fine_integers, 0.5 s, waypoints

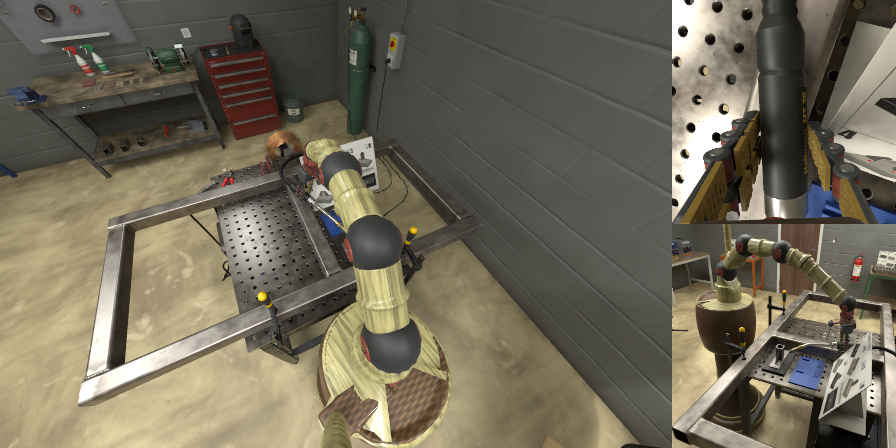R 794 -190 120, 15 21 -97, 17 -97 -18, 43. Base. Camera 43 144 977, 47 -34 -81, -58 -81 0
79432,-18963,12035,-29236,-2219,-2479,4287,0,0,0

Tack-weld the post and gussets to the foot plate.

78918,-19107,12457,-29414,-1392,-2178,2565,0,-6,-2
